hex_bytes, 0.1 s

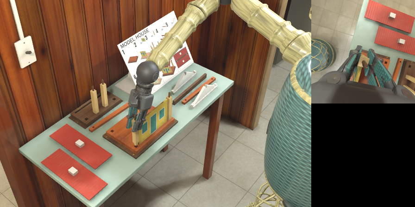R -82 1140 1147, -24 93 -29, -77 0 64, 19. Camera 1302, 0 67 75, 100 0 0

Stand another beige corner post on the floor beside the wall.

8007FB814800800800FFF
